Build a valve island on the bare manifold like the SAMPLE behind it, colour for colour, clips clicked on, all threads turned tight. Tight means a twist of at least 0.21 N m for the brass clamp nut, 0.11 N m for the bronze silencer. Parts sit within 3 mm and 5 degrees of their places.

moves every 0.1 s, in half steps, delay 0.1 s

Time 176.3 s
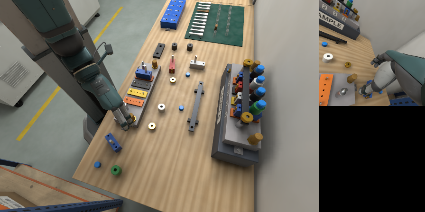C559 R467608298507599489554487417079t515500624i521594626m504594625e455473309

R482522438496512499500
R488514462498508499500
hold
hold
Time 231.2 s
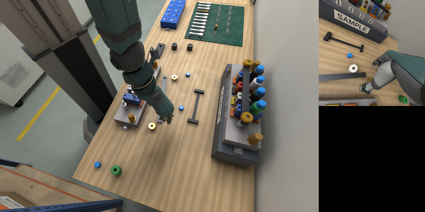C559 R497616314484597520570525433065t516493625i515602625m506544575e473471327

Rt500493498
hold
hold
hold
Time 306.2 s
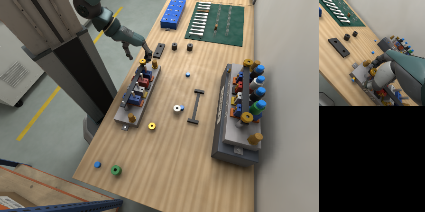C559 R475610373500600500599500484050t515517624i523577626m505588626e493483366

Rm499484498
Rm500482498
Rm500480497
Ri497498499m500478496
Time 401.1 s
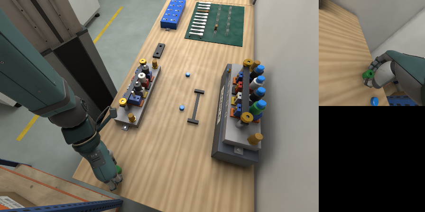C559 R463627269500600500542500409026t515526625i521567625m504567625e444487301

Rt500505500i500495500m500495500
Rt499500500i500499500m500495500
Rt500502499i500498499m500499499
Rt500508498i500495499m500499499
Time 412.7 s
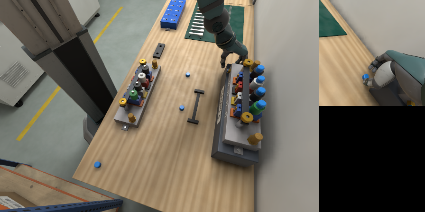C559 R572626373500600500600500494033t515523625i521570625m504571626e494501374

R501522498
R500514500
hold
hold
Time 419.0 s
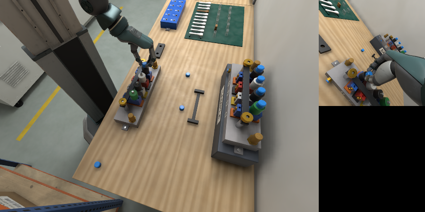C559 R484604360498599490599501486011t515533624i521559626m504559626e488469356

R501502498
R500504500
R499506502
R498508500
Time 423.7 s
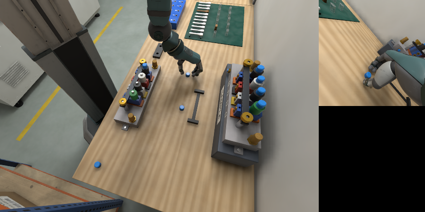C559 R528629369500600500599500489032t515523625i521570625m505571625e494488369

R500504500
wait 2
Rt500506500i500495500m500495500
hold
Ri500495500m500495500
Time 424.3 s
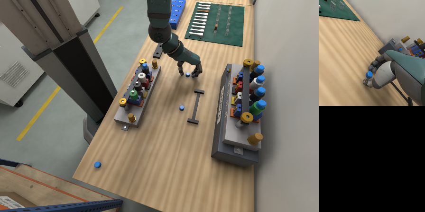C559 R528630369500600500599500489027t515525625i521568625m505568625e494489369

Rt500505500i500495500m500495500
Rt500505500i500495500m500495500
Rt500505500i500495500m500495500
Rt500505500i500495500m500495500
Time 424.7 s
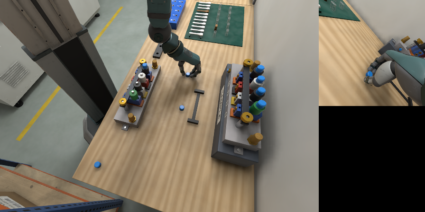C559 R528630369500600500599500489016t515531625i521561625m505562625e494489369

Rt500501500m500495500
Rt500506498i500497499m500499499
Rt501511496i500495498m500498498
Rt501516495i500493497m500497498
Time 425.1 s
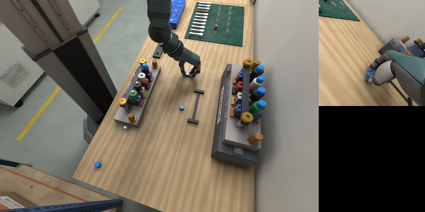C559 R528630369500600500599500489013t515532625i521559626m504560626e494489369

Rt501514496m500496498
Rt500508498i499495498m500497499
hold
hold
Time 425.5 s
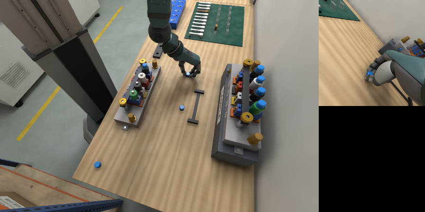C559 R528630369500600500599500489011t515534624i521559625m504560625e494489369

R491484496500502500500
R480468493
R457454484500506500500
R436448475500508500500
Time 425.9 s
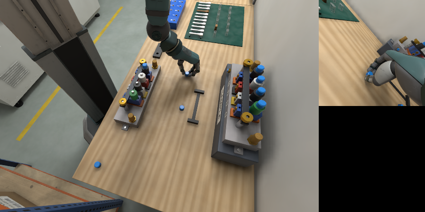C559 R524624367500600500599500487011t515534624i521559625m504561626e493483367

R422442470500510500500
R418440469500512500500t500510497i500494498m500495498
R416440468500514500500t500511497
R416440468500514502500t501512496i500493498
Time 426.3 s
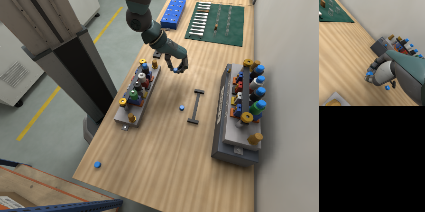C559 R507611361501600500598499478011t515534624i521558625m504560625e490472361

R416440468500516502500
R415444466500516500500m501495497
R413460466500518500500
R417480467500520500500
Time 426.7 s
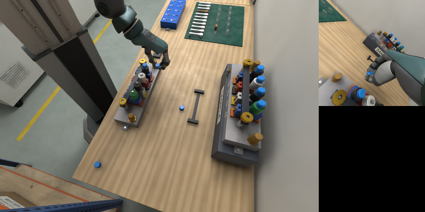C559 R489600355501600500594499467010t515534624i521558625m504561625e485463352

R440502474500514502500
R465518484499508502500
R486516493
R495506497500502500500
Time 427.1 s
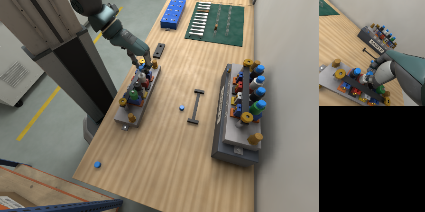C559 R481602351500600500592500460010t515534624i521558625m504561625e484468346

hold
hold
hold
hold
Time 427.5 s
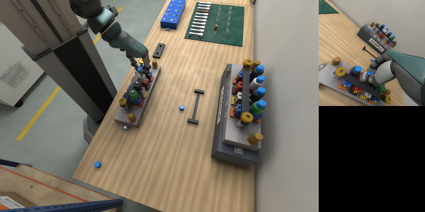C559 R480602351500600500591500459010t515534624i521558625m504561625e484468345

R500502500500498502500
R500504498499496504500
R500506498500496506500
R501506498
R501504496
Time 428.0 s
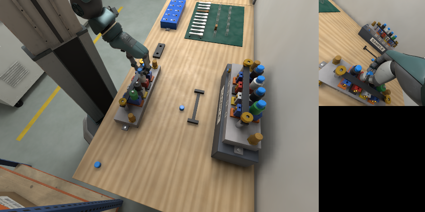C559 R480603351497600500592503461010t515534624i521558625m504561625e484467345

R501504496500502500500
R501504496
R501504498
R501504498
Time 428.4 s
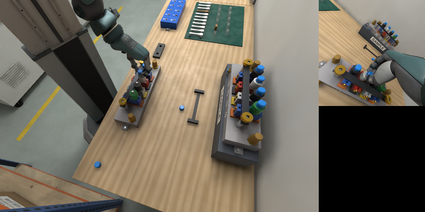C559 R481604350497600500592503461010t515534624i521558625m504561625e483468345

hold
R500502500
R499504502t499509497i499495498m500495498
R499506502t499507498i499496499m500496499
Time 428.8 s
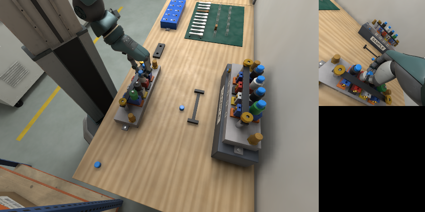C559 R481605350497600500592503461010t515534624i521558625m504561625e484469345

R498508500
hold
R500502500i500495498
hold
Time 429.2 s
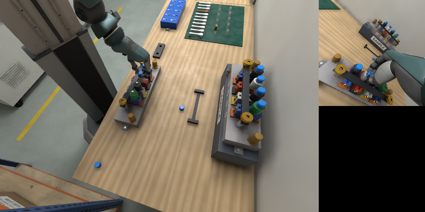C559 R481606350497600500592503461011t515534624i521559625m504561625e484470345

hold
Rt500506499i500497499m500496499
Rt500502500i500499500m500499500
Rt500499500i500501500m500501500
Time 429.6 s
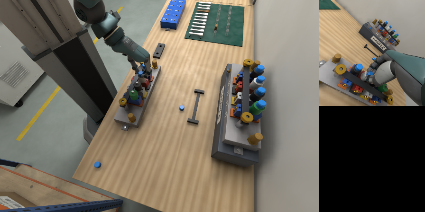C559 R481606350497600500592503461012t515533624i521559625m504561626e484470345

Rt500497500i500503500m500503500
Rt500495500i500505500m500505500
Rt500490500i500511500m500510500
Rt501493500
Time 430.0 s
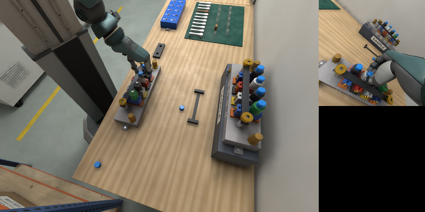C559 R481606350497600500592503461023t514528625i521565625m504567626e484470345

Ri500506500m500504500
Ri500501500
Rm500499500
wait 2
R500498500
R500482500
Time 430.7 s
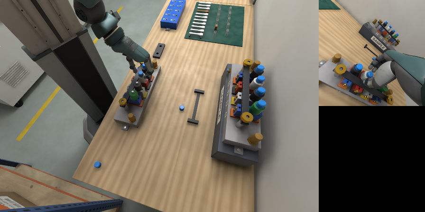C559 R481606350497600500592503461032t515524624i521570625m504571626e484470345

R503466497
R527464483500502498500
R553478466500504498500
R571508455500504498500
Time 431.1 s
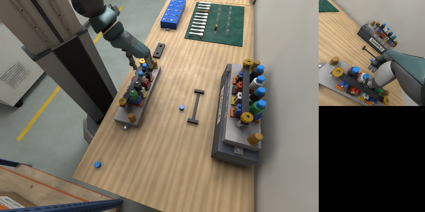C559 R486600347498600500591502459032t515524624i521570625m504571626e481461345

R575534452500504498500
R573550453500504498500
R569556454501504498500
R569556456501504498500
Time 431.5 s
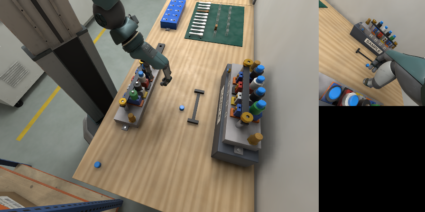C559 R500607338498600500590501457032t515524624i521570625m504571626e482468342

R569556456500504498500
R565554457500504498500
R558550461
R543540473500502498500
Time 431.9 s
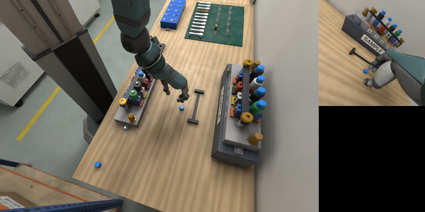C559 R515620328499600500589501455032t515524624i521570625m504571626e484479340

R525532483
R511518493
hold
hold
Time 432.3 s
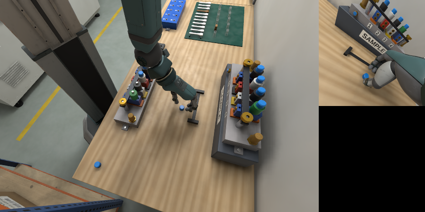C559 R519625326500600500589500454032t515524624i521570625m504571626e484484340

hold
hold
R500510500
R500520500
R500524500
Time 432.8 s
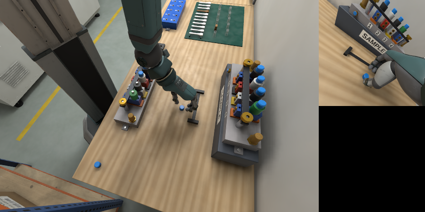C559 R519626326500600500589500454032t515524624i521570625m504571626e485486340

R500522500
R500514500
hold
hold
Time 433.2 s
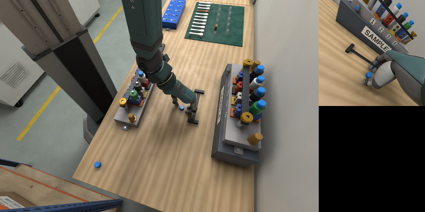C559 R519630326500600500589500454032t515524624i521570625m504571626e485489340

Rt500505500i500496500m500494500
hold
Rt500505500i500496500m500494500
Rt500505500i500496500m500494500
Rt500505500i500496500m500494500
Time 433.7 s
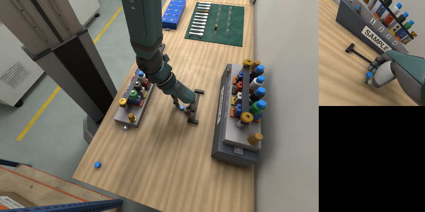C559 R519630326500600500589500454020t515529625i521565625m504563626e485489340

Rt500505500i500496500m500494500
Rt500505500i500496501m500494500
Rt500500499i500496500m500499499
Ri500494500
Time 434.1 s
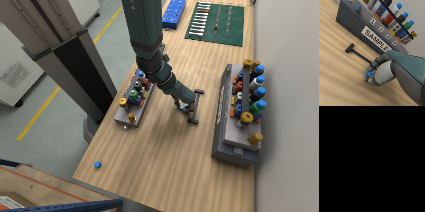C559 R519629326500600500589500454013t516531625i521560626m504559626e485489340

Ri500493499
Rt500503499i500499499m500498499
Rt500510498i499497498m500497499
Rt501512497i499497498m500496499
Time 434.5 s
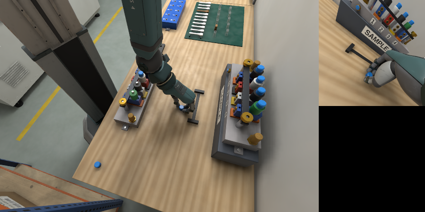C559 R519630326500600500589500454012t515531624i521558625m504559625e485489340

Rt501509498
Rt501509498i500495499
hold
Rt500508498
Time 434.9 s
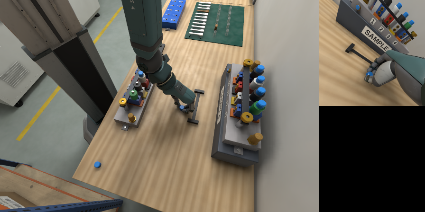C559 R519630326500600500589500454011t516533624i521558625m503559625e485489340

Ri499495498
hold
R498496500
R490482502
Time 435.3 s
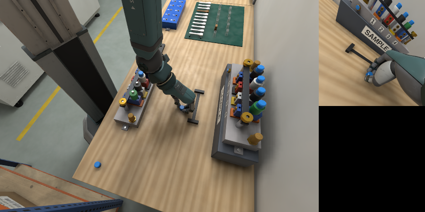C559 R519630326500600500589500454011t516533624i521558625m503559626e485489340

R477466508
R452452516500502500500
R430444524
R417440529500504500500t500509497m501495497
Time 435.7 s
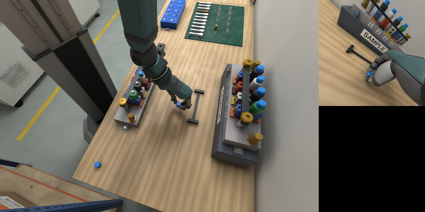C559 R512622329500600500588500453011t516533624i521558625m503559626e483479339

R411438533500504500500t500510497i500494498
R411436533500504500500t500512497i500493498m501494498
R411438531500504500500
R413442530500506500500m500494498
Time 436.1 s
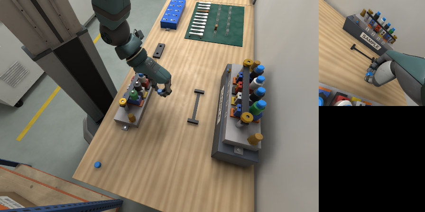C559 R494609335501600500587499451010t516533624i521557625m504559625e480468338

R419452529500506502500t500512496
R439476521500504502500
R462502514
R483510504500502500500
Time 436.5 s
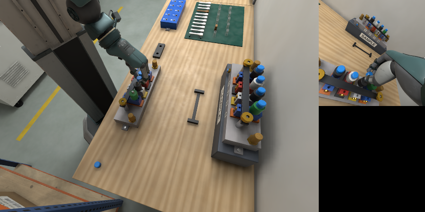C559 R479601340500600500586500448010t515533624i521557625m504558626e478466336

hold
hold
hold
R500500500
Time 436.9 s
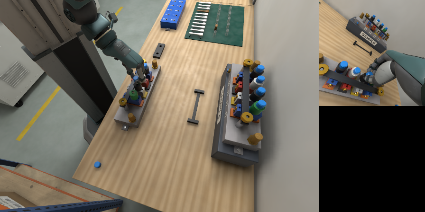C559 R478602341501600500585499448010t515533624i521557625m504559626e478467336

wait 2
R500500500500498500500
R500502502496494501500
R499502502494490501500
R499502502492488502500
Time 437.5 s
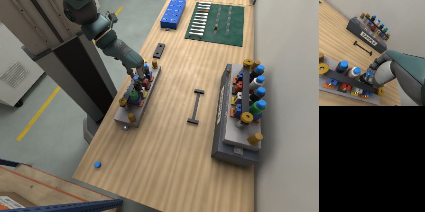C559 R478602341500600497587499451010t515533624i521557625m504559626e479468336

R498502500492488502500t501511497m501493497
R498502500492490502500
R500502500
R501504498
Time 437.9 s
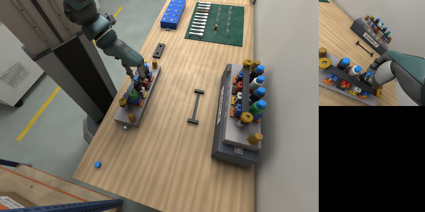C559 R477603341499600492590498457010t516533624i521557625m504558625e479469336

R501504498
R501504496
R501504496
R501504496
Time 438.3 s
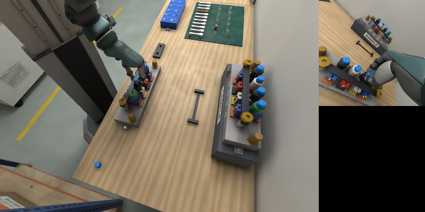C559 R478604340499600492590498457010t516533624i521557625m504558625e479470336

R501504498
hold
R500502500
R498504500
